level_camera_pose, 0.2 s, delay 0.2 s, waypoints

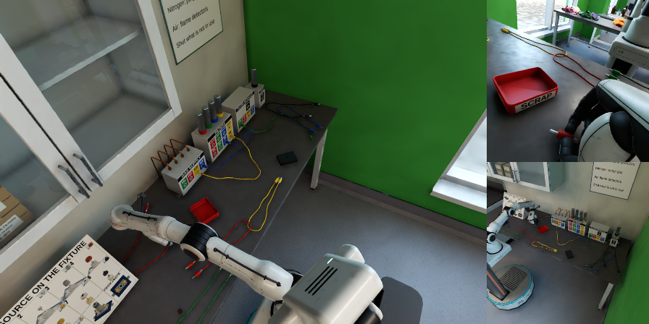R -398 1203 687, 13 93 35, 94 -1 -34, 0, tips 25 52 154, 26 79 155, 9 62 95, -14 58 84, -30 58 76. Base. Camera 2049, -5 73 68, 100 7 0
R401801422513593535594499466000t500500500i500500500m500500500r500500500l500500500 B500500500

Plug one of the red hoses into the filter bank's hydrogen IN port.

R404784423503593537600500492000t505532480i507471480m500502495r499501496l500501497
